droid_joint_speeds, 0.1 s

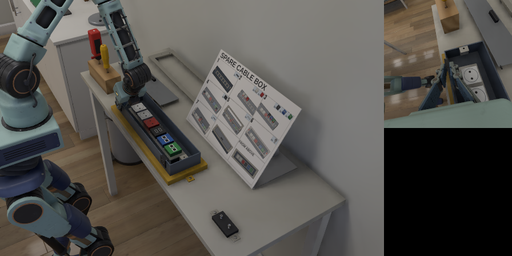R joints -21 45 -36 131 79 65 9, 366 106 72, -3 63 -78, 100 3 -1, 11. Torso joints 386. Base. Camera -25 -1100 974, 39 67 -64, 87 -50 0

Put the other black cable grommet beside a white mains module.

[-0.01, -0.04, -0.02, 0.02, -0.02, 0.00, 0.01, 0.81, 0.000, 0.000, 0.000, 0.00]
